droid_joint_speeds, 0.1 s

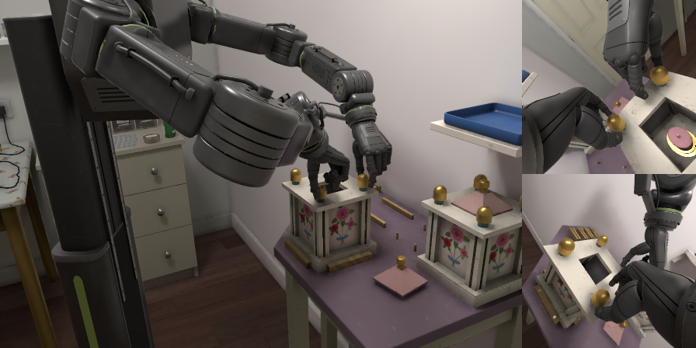R joints 67 44 -98 125 35 -54 49, 404 -41 175, -1 0 -100, 68 73 0, 25, tips 13 17 105, 11 74 105, 5 37 63, -8 34 55, -18 33 50. L joints 70 33 -92 97 76 -42 -8, 493 9 176, 0 0 -100, -32 95 0, 19, tips 12 -18 104, 13 -61 105, 6 -37 62, -8 -34 55, -18 -33 50. Torso joints 851. Base. Camera 351 -877 555, -8 92 -37, 100 6 -6

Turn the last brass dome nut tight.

[0.21, 0.04, -0.17, -0.15, 0.49, 0.47, -0.74, 0.75, 0.000, 0.000, 0.000, 0.001, -0.011, 0.003, 0.000, 0.000, 0.000, 0.000, 0.000, 0.000, 0.000, 0.000, 0.000, 0.00, -0.03, 0.00, -0.05, 0.05, -0.01, -0.04, 0.77, 0.000, 0.000, 0.000, 0.000, 0.000, 0.000, 0.000, 0.000, 0.000, 0.000, 0.000, 0.000, 0.000, 0.000, 0.000, 0.000, 0.000, 0.000, 0.00]
